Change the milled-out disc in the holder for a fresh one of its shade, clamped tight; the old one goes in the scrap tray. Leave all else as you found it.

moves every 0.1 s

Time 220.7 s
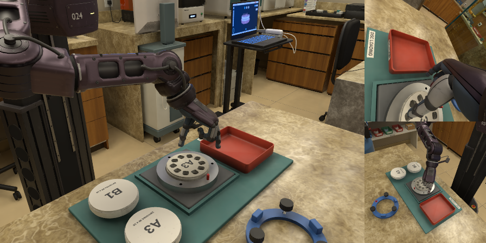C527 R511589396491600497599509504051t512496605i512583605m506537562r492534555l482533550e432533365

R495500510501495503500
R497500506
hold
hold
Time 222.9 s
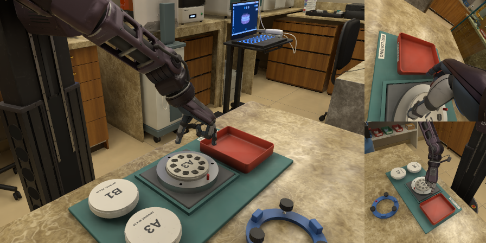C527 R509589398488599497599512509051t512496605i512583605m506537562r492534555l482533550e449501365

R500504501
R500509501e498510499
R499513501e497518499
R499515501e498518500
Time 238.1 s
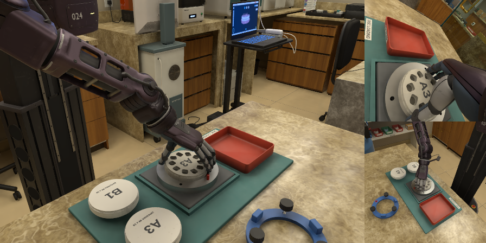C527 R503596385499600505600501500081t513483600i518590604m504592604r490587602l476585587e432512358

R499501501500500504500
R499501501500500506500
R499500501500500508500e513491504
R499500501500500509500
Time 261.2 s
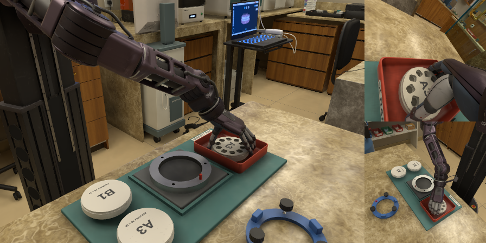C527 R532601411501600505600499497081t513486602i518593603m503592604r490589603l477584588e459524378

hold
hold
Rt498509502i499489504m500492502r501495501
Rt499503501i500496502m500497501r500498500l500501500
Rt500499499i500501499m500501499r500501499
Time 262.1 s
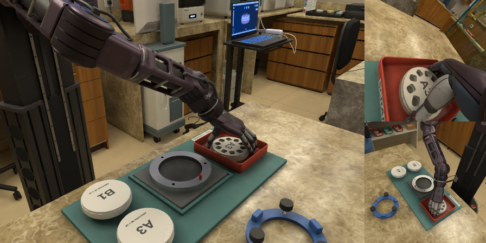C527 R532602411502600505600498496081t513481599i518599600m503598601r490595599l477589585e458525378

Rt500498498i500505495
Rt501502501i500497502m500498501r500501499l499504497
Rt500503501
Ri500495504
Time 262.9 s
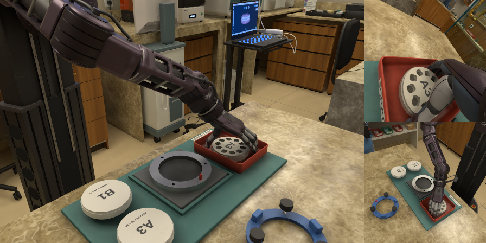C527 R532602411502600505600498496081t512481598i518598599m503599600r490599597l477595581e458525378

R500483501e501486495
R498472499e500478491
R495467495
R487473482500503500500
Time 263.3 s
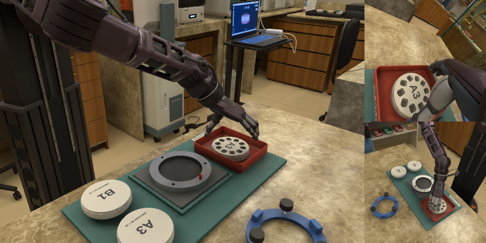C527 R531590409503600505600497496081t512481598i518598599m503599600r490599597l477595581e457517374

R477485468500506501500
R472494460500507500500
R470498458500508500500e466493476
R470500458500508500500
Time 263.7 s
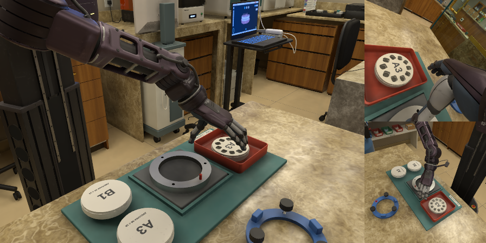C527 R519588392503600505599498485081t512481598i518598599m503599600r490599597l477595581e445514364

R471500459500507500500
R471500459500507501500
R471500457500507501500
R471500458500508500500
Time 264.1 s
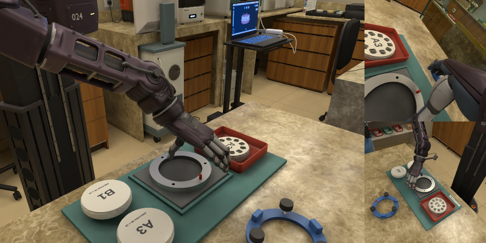C527 R507588373503600505597498475081t512481598i518598599m503599600r490599597l477595581e430512357

R471500458499508500500e467492490
R471500458499507500500
R471500459500507500500
R472501461500507500500
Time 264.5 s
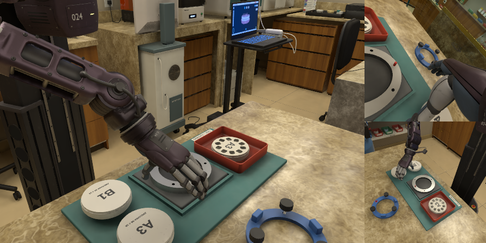C527 R495589356504600504593498464081t512481598i518598599m503599600r490599597l477595581e416510353

R475500464500507500500
R480500470500506501500
R483500476500504501500
R487500483499503500500
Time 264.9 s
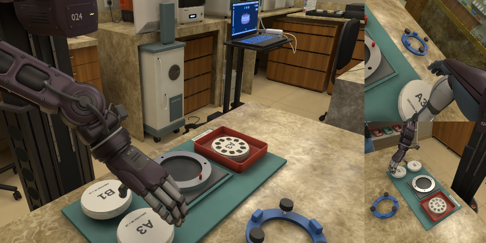C527 R487589343504600504591498458081t512481598i518598599m503599600r490599597l477595581e408508352

R491499487
R495499494500501500500
R499499499
hold
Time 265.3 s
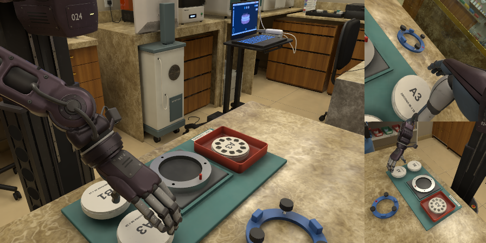C527 R485589340504600504590498456081t512481598i518598599m503599600r490599597l477595581e406508352

hold
hold
R500506501t500497498i500503498m500503498r500503498l500504497
R500513501e506504501
R501518501e510507501
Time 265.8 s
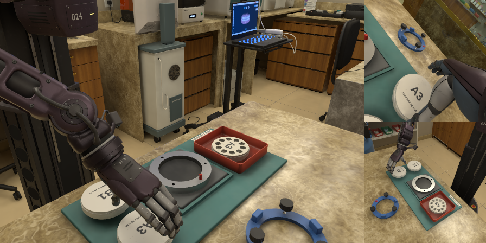C527 R485591340504600504590498456081t512479597i518600598m503601599r490601595l477597579e408509353

R501521502i500501499e508510502
R500519502l500501499e506512502
R499513501e506508501
R499507501
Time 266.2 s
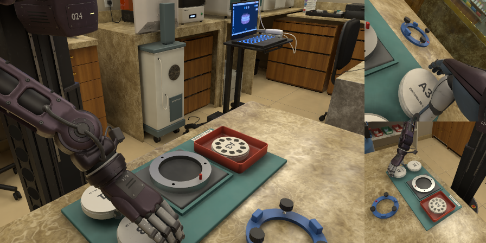C527 R485599340504600504590498456081t512478596i518601597m503601598r490602595l476599577e411513353

hold
hold
hold
Rt500504503i500494503m500495503r500495503l500496504
hold
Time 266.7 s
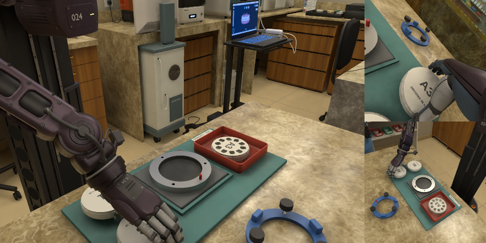C527 R485600340504600504590498456081t512479598i518598598m503599600r490600596l476597579e411513353

Rt500504503i500495503m500495503r500496503l500496504
Ri500497502m500495503r500496503l500495503
Rt500502501i500498502m500496503r500496503
Rt500502501i500497502m500495503r500495503l500496503
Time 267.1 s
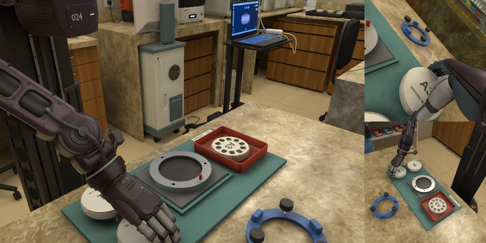C527 R485600340504600504590498456081t512483600i518594601m503594603r490595600l476591583e411513353

Rt500497498i500496503m500495502r500494503l500495504
Ri500495503m500494502r500494502
Rt500504501i500497500m500498500
Rt500514505i500494501m500497500
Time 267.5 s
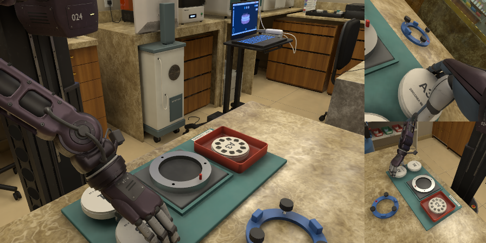C527 R485599340504600504590498456081t512482599i518592603m503590605r490588602l476587587e411513353

Rt501522506i500490502m500495500r500499500
Rt500522506i499488503m500494501
Rt500520504i499487503m500492501r500499500
Rt499518504i499487503r500496501
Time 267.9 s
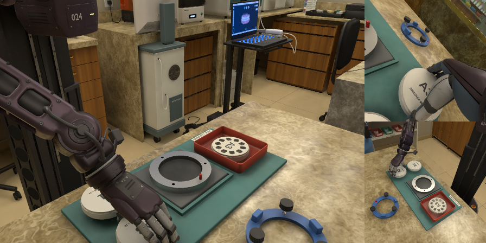C527 R485599340504600504590498456081t513485601i518592603m503590605r490588602l476586587e411513353

Ri500487503
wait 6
Rt499518504i499487503m501492501
hold
hold
R500501501
R500499501t499517504i499488503
R500497501
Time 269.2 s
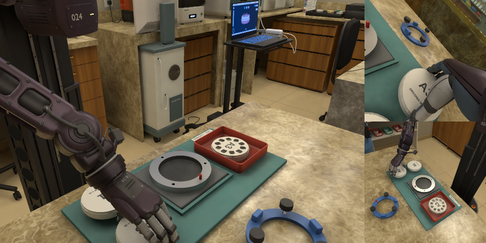C527 R485599340504600504590498456081t512484601i518591603m503590605r489587603l476586587e411513353

R500494501
R500491501
R500489502
R500492502t498516503i499491502
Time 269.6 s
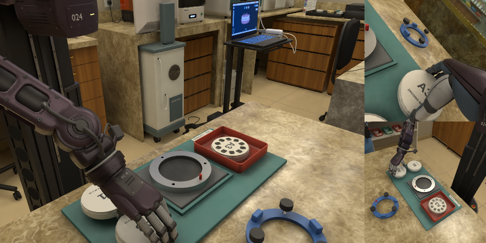C527 R485597340504600504590498456081t512485601i518589604m503590605r489587603l476586587e410511353

R500494501
hold
Ri499491501m501490501r501496501
hold
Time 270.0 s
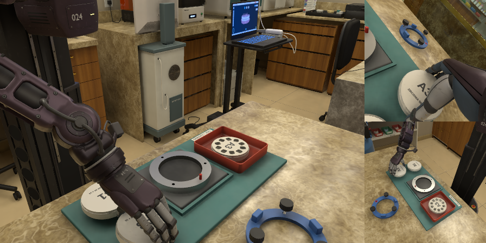C527 R485596340504600504590498456081t513486602i518590604m503591605r489588602l476586587e410511353

R500498502500500499500i499488502m501488501r502495501
R499498501502500497500
R499498501504500496500
R499497500504500495500
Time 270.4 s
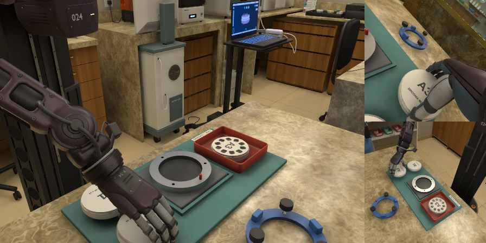C527 R485596340507600507590497456081t513487602i518590603m503592605r490589602l476586587e409511353

R499497501504500495500
R499498501504500496500
R498499501503501497500t496513502m501486502r501493502
R499498501
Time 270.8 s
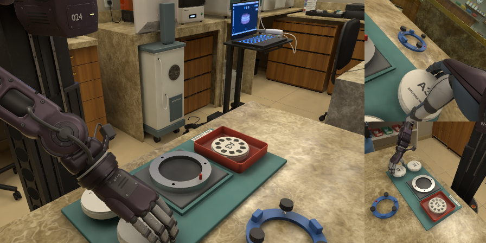C527 R485595340513598512589494456081t513487602i518590603m503592605r490589602l476586587e407511353

hold
hold
hold
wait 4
R500493503501498500500
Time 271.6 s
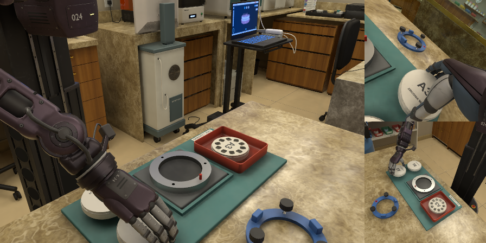C527 R485595340513598513589494455081t513487602i518590603m503592605r489589603l476586587e407512353

R500488503501497500500
R501482507501496500500
R502482514501494500500
R507486525501491500500e500493500
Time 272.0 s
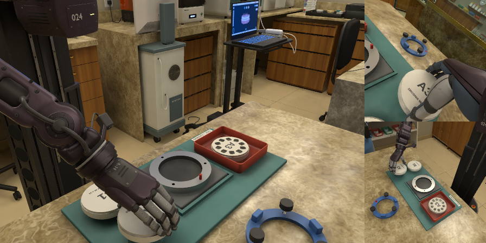C527 R486590342513598515592494461081t513487602i518590603m503592605r489589603l476586587e408506352

R510493534501489500500
R511497538500488500500
R512498540500488500500
R512498541500488500500
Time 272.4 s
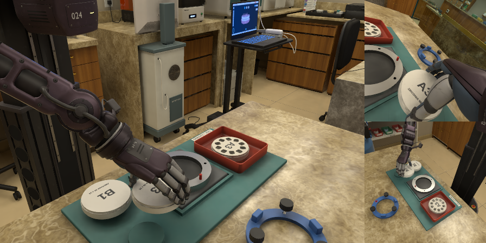C527 R490588357510598518597495476081t512487602i518590603m503592605r489589603l476586587e410507352

R513497541500488499500
R512498540500488500500
R512498539500488500500
R510498536500490500500
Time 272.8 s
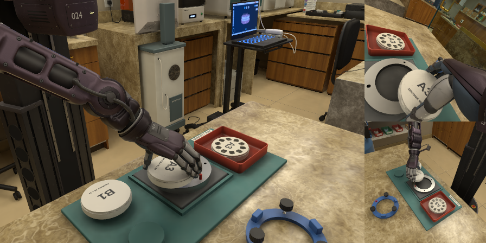C527 R496588373507598519600494494081t512487602i518590603m503592605r489589603l476586587e416508353

R509498532500491500500t498514502i499488503r502494501
R507500526500492500500
R505502520500494499500
R502505512
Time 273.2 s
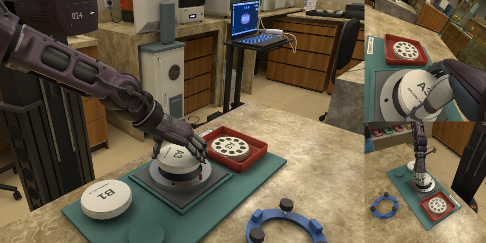C527 R499589384505598520600494505081t513487602i518590603m503592605r490589602l476586587e422510354

R501506506500499500500
R500504502
hold
hold
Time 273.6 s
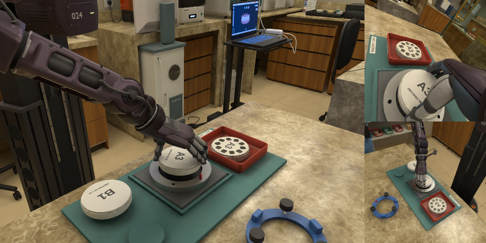C527 R499591385504598520600494506081t513487602i518590603m503592605r490589602l476586587e423512355

hold
R499501501501500500500
R500504500
R500505500
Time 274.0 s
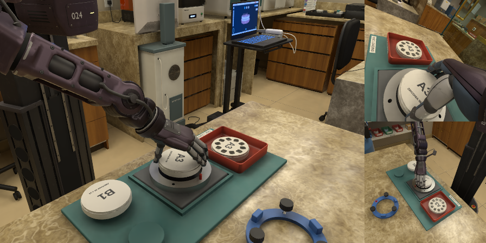C527 R499593385504598521600494506081t513487602i518590603m503592605r490589602l476586587e424512355

R499505501
R499504501500500500500
R500503501
R499502501
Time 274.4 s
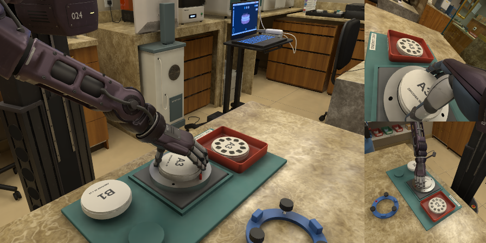C527 R499595385504598521600495506081t513487602i518590603m503592605r490589602l476586587e424513355

R499502502
hold
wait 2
R500498501t497510501i499491502m501492501r501496501
Rt498506501i499494502m501494501r501497501
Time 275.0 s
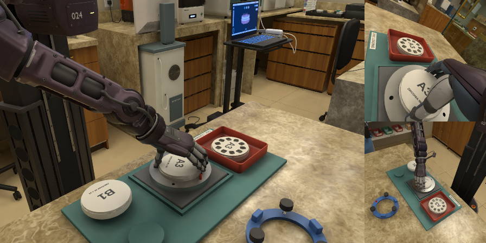C527 R499596385504598521600494506081t513487602i518590603m503592605r490589602l476586587e424514356

Rt498504500i499496501m500495500
R499498502t499500499i499499500m500497500r500499500
Rt499498499i500501500m500498500
R498499501
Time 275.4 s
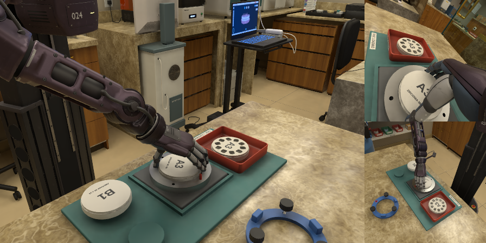C527 R499595385504598521600494506081t512485601i517590603m503591605r490589602l476586587e424514356

R499500500t500501500i500500501m500496501l500499501
R500502501t501504501i500498501m500497501l500498501
hold
R499499501t500503501
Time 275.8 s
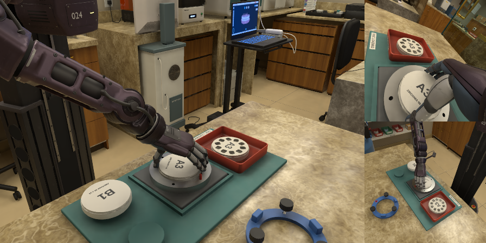C527 R499596385504598521600494506081t513486601i518590604m503591605r490589602l476584588e424514356

hold
hold
Rm500496500
R500502502t500501500m500498500
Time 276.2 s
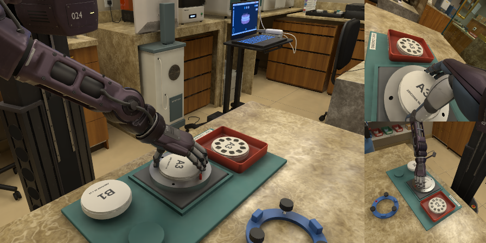C527 R499595385504598521600494506081t513487601i518590604m503591605r490589602l476584588e424514356

Rt500501500m500501500
Rt500498499i500502499m500503499r500502499l500502499
Rt498496498i500505497m500505498r500505498l500505497
Rt504492496i500510494m500509494r500512493l501507496
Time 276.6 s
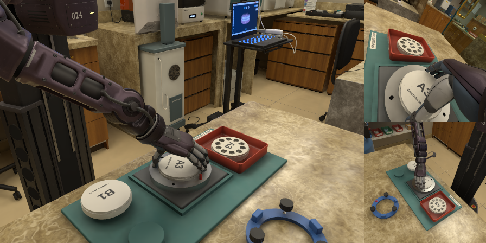C527 R499596385504598521600494506081t512484600i518593602m503595603r490592601l476588586e424514356

R500499501t499494497i500508495m500507495r500510494l500509494
Rt499497499r500506496l500508494
Rt499500500m500501499l500504496
Rl500503497
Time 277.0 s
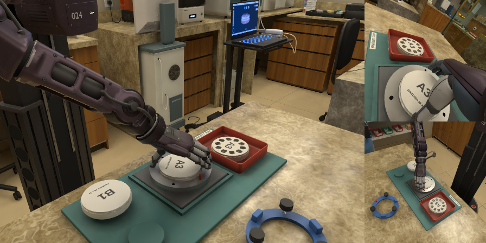C527 R499596385504598521600494506081t512479598i518599598m503601599r490600596l477595580e424514356

hold
R500498501
R500494501t500499499
R499488502e501489498
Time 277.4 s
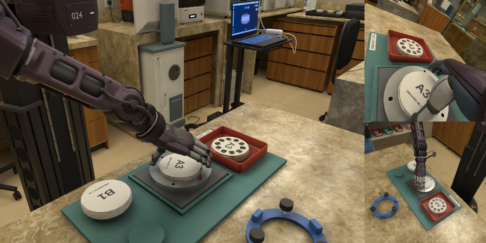C527 R499594385504598521600494506081t513479598i518599598m503601599r490600596l476597578e424513355

R499481502e499484497
R499482501
R500490501
hold
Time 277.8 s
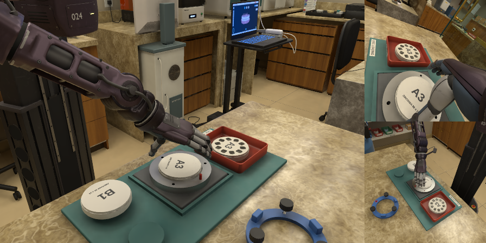C527 R499589385504598521600494506081t513479597i518599598m503601599r490600596l476597578e424508354

R500500502
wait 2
Rt500501501i499499501m500494502r500499501
Rt500504503i497495503m500472501r499485503l500494505
Rt501507505i496492505m501445484r500448494l502466511
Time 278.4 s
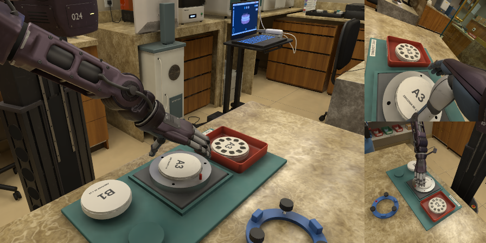C527 R499589385504598521600494506081t513480598i517598599m503591601r489597597l476596579e424508355

Rt501509505i496491505m502446466r502437470l505441496
Rt500507503r503455460l505444470
Rm501489478r502482468l505471463
Rt499502501r501497487l502493476
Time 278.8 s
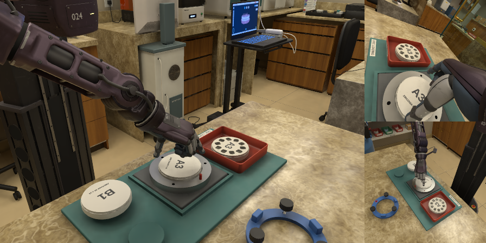C527 R499589385504598521600494506063t514489603i513590604m505538567r491534562l482532560e424508355

Rm500499495r500499496
R500500501t499510502i500495502r500500496l500500496
R504500498499503501500t500512502i500488502
R508499494499506501500t500512501i500489501
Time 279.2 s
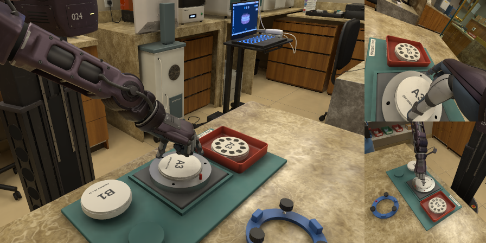C527 R500589384504598521600495504053t512495604i513584605m505537562r492534556l482533551e424509355

R514499489498509501500t500508500i500488500
R519499484497512502500i500490500
R523500481496515502500t500503499i500488500
R526500479496517502500t500503498i500489500
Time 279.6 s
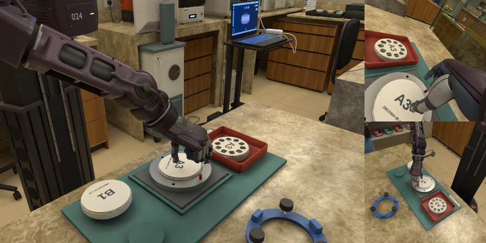C527 R507589378504599517599497488036t513504605i513569606m505537562r492533556l482533550e428511356

R526500478496518502500t500508499i500489499
R527499477496518503500t500509500i500495500
R527499478496518503500t500511500i500495500
R527499478495518502500t500504500i499500500e528501513
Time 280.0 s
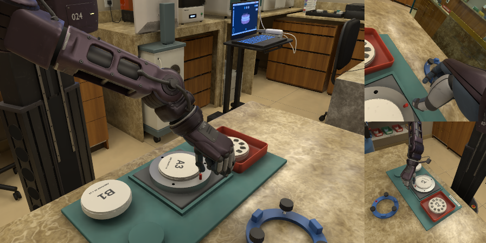C527 R519589368504599510593501463022t513514605i513560605m505537562r492533556l482533550e437514360

R526500478495517502500t501513498i502485496m500500499r500500499l501500499e529502515
R527499478495517503500t500503500i500499500m500500501r500501500l501500500
R525499480496517503500t500504500m500500501
R523499481496516502500t501516496i501488496m500500499r500500499l500500499
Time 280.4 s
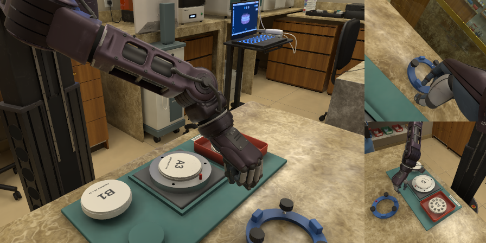C527 R530589358501600504581501441013t513521604i513555605m505537563r492534555l483533550e449515367

R518501484497513501500t499500500i499502500m500500499r500499500l500500501
R514502488497510501500r500499500l500500501
R508507493498506501500t499492502m500500501r500500501l500500501
R503510498
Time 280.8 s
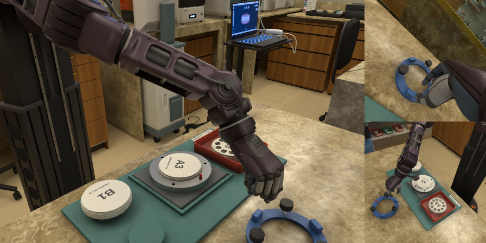C527 R536591352499600501571501429012t512522604i513556605m505537562r492533555l482533550e458519375

R500507500
R500502501
hold
hold
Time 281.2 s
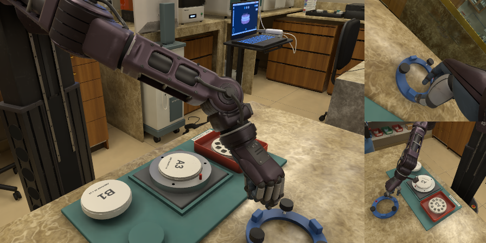C527 R536593352499600500571501429013t512521605i512557605m505537563r492533556l482533550e459520377

hold
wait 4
R499504501
R499510501
R499516501
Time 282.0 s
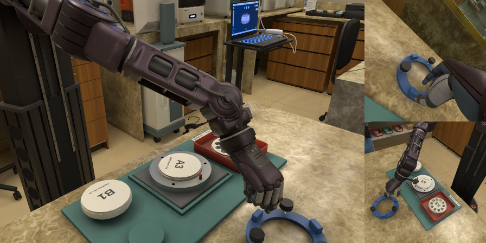C527 R536596352499600500571501429013t512521605i512557605m505537563r492533556l482533550e459522378

R499518501
R499517501
R499512501
R499506502
